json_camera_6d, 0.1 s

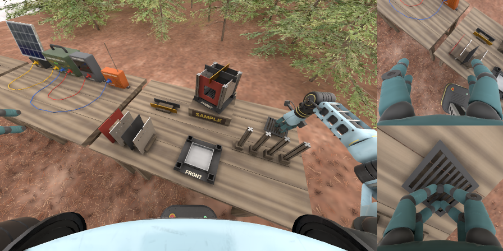R 499 13 680, -3 50 87, 98 -17 13, 8, tips 19 -12 131, 19 13 131, -19 5 130, -19 -6 130. L -438 9 260, -14 2 99, 95 -28 14, 112, tips 19 66 131, 19 -66 131, -19 -66 131, -19 66 131. Base. Camera 595, 0 -60 -80
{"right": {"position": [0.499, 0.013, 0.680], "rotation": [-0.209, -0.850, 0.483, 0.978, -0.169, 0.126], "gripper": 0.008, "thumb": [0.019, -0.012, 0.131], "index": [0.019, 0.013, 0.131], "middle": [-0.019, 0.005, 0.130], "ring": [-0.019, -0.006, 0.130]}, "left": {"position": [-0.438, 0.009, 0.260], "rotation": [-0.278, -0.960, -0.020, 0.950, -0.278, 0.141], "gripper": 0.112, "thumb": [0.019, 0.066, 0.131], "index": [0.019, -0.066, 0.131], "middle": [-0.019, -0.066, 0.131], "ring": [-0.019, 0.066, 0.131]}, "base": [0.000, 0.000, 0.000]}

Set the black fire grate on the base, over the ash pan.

{"right": {"position": [0.489, -0.021, 0.630], "rotation": [-0.209, -0.851, 0.482, 0.978, -0.169, 0.127], "gripper": 0.000, "thumb": [0.019, -0.002, 0.127], "index": [0.019, -0.004, 0.124], "middle": [-0.019, -0.009, 0.123], "ring": [-0.019, 0.009, 0.123]}, "left": {"position": [-0.439, 0.009, 0.260], "rotation": [-0.279, -0.960, -0.021, 0.950, -0.279, 0.140], "gripper": 0.112, "thumb": [0.019, 0.066, 0.131], "index": [0.019, -0.066, 0.131], "middle": [-0.019, -0.066, 0.131], "ring": [-0.019, 0.066, 0.131]}, "base": [0.000, 0.000, 0.000]}
